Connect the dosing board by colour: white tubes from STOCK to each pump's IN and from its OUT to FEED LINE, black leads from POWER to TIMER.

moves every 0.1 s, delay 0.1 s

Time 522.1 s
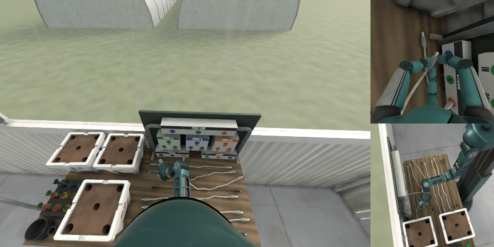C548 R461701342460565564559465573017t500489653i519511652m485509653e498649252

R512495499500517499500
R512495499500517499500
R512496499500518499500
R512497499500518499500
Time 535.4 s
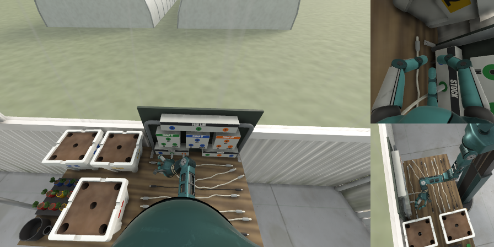C548 R460694346439550562544457579025t500480652i518510652m482510652e499648258

R490508504498485498500
R491511504498486497500
R491512504499486498500
R493514503499489499500
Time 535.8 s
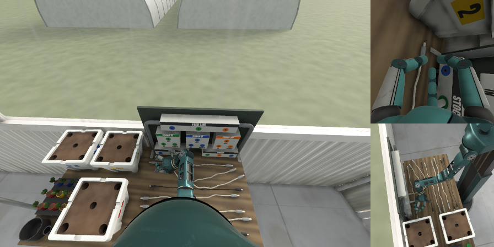C548 R456698347429554545524458587025t500480652i518510652m482510652e499645271

R496516502500492499500
R498514501
R499509500500498500500
R500505500
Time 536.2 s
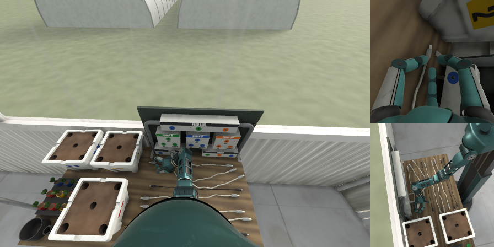C548 R454704348425554538515457589025t500480652i518510652m482510652e499641280

R500503500
hold
hold
hold
hold
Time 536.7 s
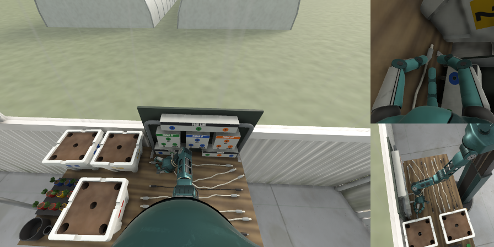C548 R454705348425555538514457589025t500480652i518510652m482510652e499641281

hold
R494503504498501500500t500498500i501501500m499501500
R487505507497501498500
R484504509497501498500m498501500
R485504509498501498500
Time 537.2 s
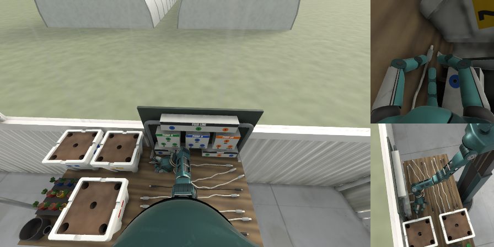C548 R451706350427557537514459590027t500478652i519511652m481511652e497639283

R490507506
R495511501499500500500
R498510499
R500507500
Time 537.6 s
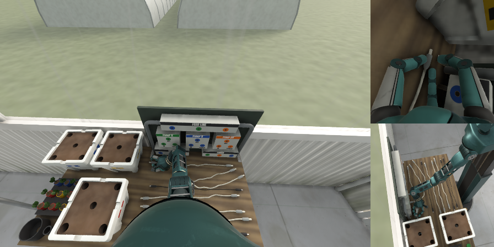C548 R447709352428560536513461591028t500478652i519511652m480511652e495636289

R500506499500500499500m500500501
R500506499t500498501
Rm499501501
Rm498501501
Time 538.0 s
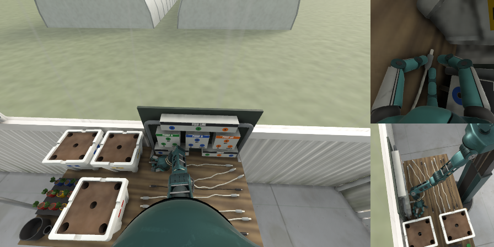C548 R446710352428559536513460591025t500480651i519511652m482510652e494635291

Rt500508501m509495501
Rt500524494m519489492
Rt500522495m517490493
Rt500516495m512492493
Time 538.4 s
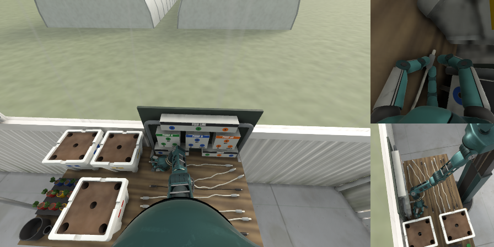C548 R446710352428559536513460591018t500486653i519511652m487508653e494635291

Rm511491493
Rm512491493
Rm512491493
Rm512491494
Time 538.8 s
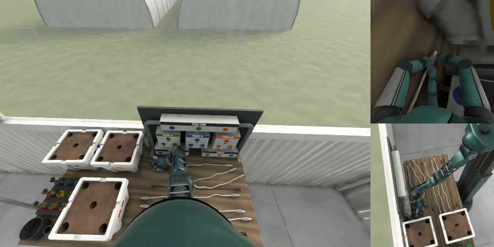C548 R446710352428559536513460591017t500487654i519511652m486508653e494635291

Rm512491494
Rm512491494
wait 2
R500499500
R500493499499501500500
R501485498499504500500
R502480494498507500500
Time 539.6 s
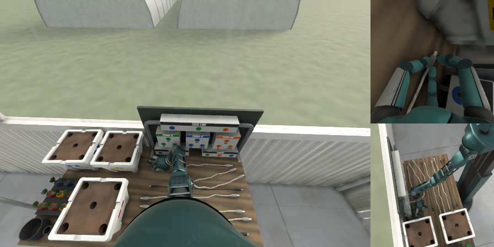C548 R446709351429560537514461591018t500489654i519511652m485509654e495636288

R503479490498511500500
R504481488498515501500t500511495m515491492
R504485487497517501500
R504489487497517501500
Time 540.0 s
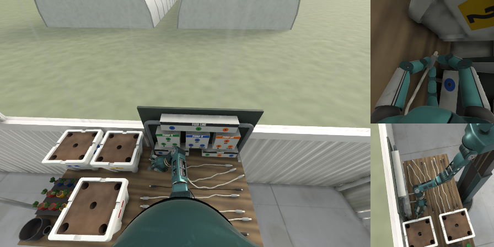C548 R448700348435561546528463589017t500489653i519511652m484509654e496644274

R504491489498518502500
R504493490498518502500
R504493491498518502500
R504493493499518502500
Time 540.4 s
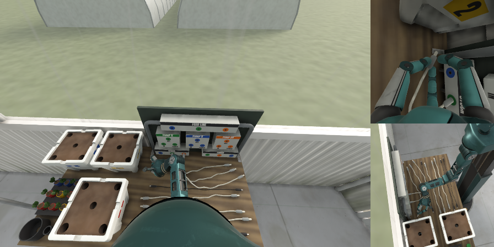C548 R450696344449563559552468579017t500489654i519511652m484509654e497648258

R503494495499518502500
R503494496499518502500
R503494497500518503500
R504495498501518503500
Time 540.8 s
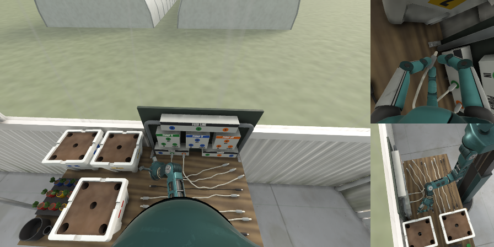C548 R452693341465563570573471562017t500489654i519511652m484509654e498649247

R504495499500518502500
R504495500500518502500
R503497502501518502500
R503500505500518502500
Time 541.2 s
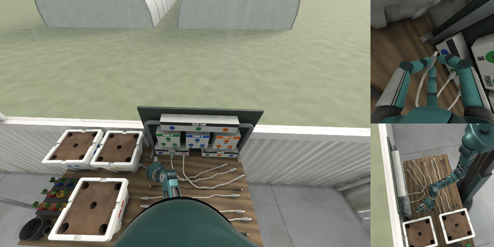C548 R454691341484562577588474539017t500489654i519511652m484509654e499649241

R504504510500516503500
R504508515500513502500
R502510515500507501500
R501509512500503500500
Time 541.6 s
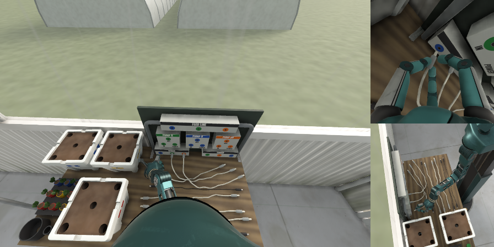C548 R457692346501561579596477517017t500489654i519511652m484509654e499649242

R501506506
R500502502
hold
hold
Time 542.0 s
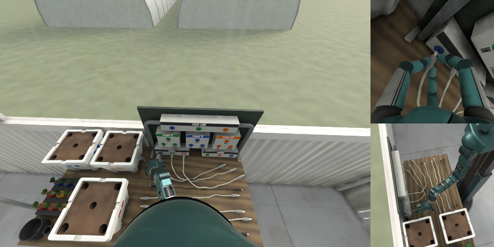C548 R457695349503561579596477515017t500489654i519511652m484509654e498649245

hold
hold
hold
R500498502499504500500
R499497504497508500500
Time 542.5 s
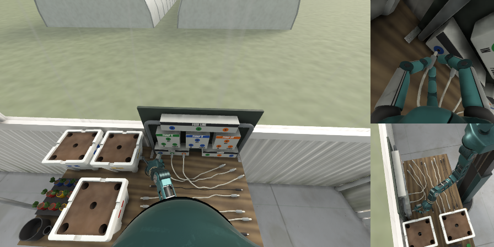C548 R457695349503561579596477514017t500489654i519511652m484509654e498649245

R499498505498506500500
R500500505
R500500505
R500500504
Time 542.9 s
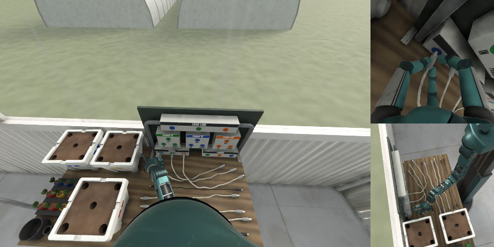C548 R457694351509563577597477508017t500489654i519511652m484509654e497649248

R501500503
hold
R500500502
hold
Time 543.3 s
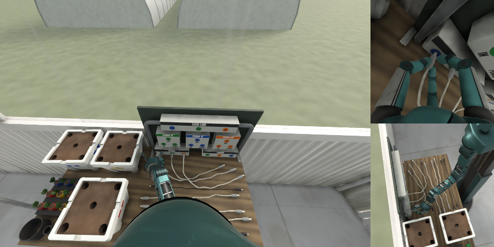C548 R457694352509563577597477508017t500489654i519511652m484509654e496649249

hold
R500499503
R500499505
R500499507
R500499508
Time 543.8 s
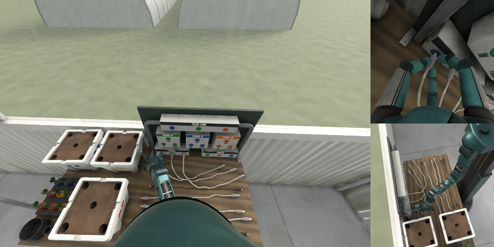C548 R457694353509563577597477508017t500489654i519511652m484509654e496649250

R501499510
R501499510
R500498507
R500498507
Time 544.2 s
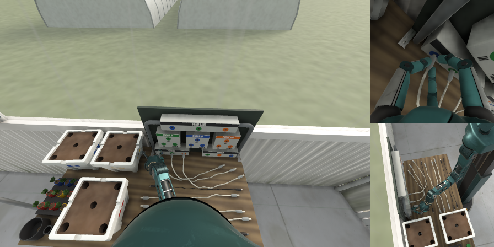C548 R457694354509564576597477508018t500489653i519511652m484509654e495649252

hold
hold
R500500503t500508496m512493494
R500501499502500500500t500503499m504498498
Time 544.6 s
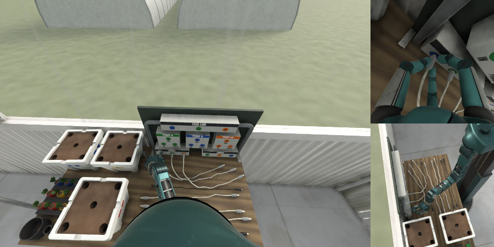C548 R457694355509564577597477508018t500490653i519511652m484509654e495649252

R500503499507498499500t500499500m499500500
R500505499512497498500t500499500i501501500m499501500
R501505498515496498500t500498500i502501500m499501500
R501506498515495498500t500497500i503502500m498501500
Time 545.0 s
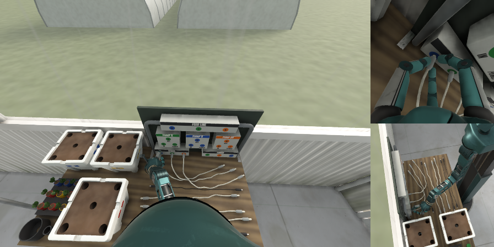C548 R457695354507553584596474508020t500488654i520511652m482510654e496649248

R501507498515496498500t500494499i504502500m497502499
R501506498515496498500t500491499i502501500m499501499
R501504498514496498500t500493499i499500500m501499499
R501504498512496498500t500497500i498499500m503499499
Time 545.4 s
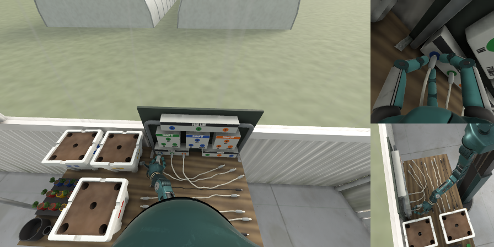C548 R457697353502533594595470508029t500480653i523513652m480512653e498649244

R501503499510498498500t500501500i497498500
R501501500i496498500
Ri496498500
hold
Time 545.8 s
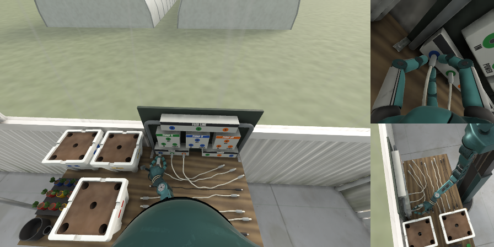C548 R457698353501522597594467507025t500480653i519511653m482510653e498649244

hold
Rt500504500i497498500m504498500
Rt500506500i496497500m505497500
hold
Rt500506500i495497500m505497500
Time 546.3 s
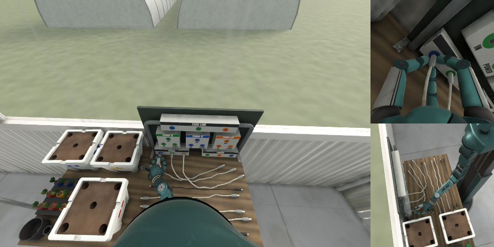C548 R457697353501522597594467507019t500483653i516509653m485509653e498649244

Rt500501500i495497500m505497500
Rm501500500
Rt500513493i485492491m515491490
Rt500529481i468482472m533481471
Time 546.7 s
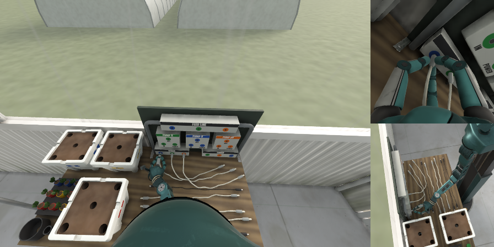C548 R457697353501522597594467507013t500485653i512507654m487507654e498649244

Rt500537472i460477458m541476457
Rt500531479i466480469m535479468
R500500500t500531479i466480469m536479467
R501500502t500534475i463478463m539477461
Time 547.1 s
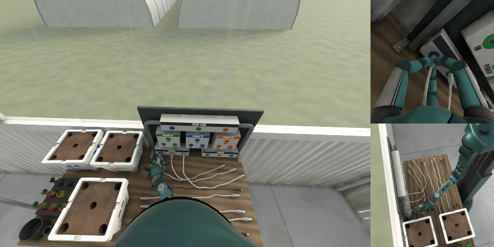C548 R457697353501522598594467507008t500488652i510506651m489506652e498649244

R501499504t500535474i462478461m540477459
R501499506t500537470i460477456m542475454
R501499509t500539468i458476452m544474450
R501498511m543474450
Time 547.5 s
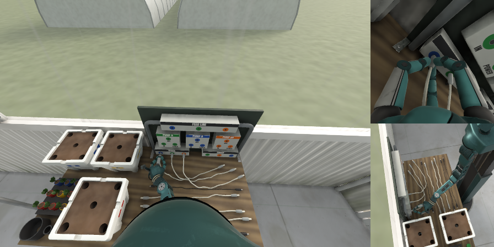C548 R458697354500522597594467507007t500488652i510506651m489506652e498649245

R501498513i459476453
R500498515
R501498516
R501498518
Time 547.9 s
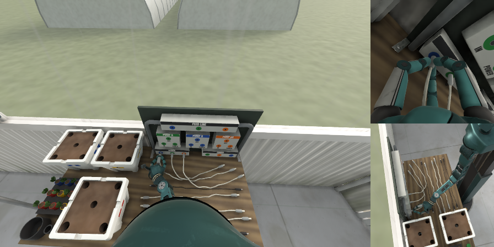C548 R458697356500523597594467507007t500488651i510506651m489506651e498650247

R501498519
R501498519
R502498519
R502498520
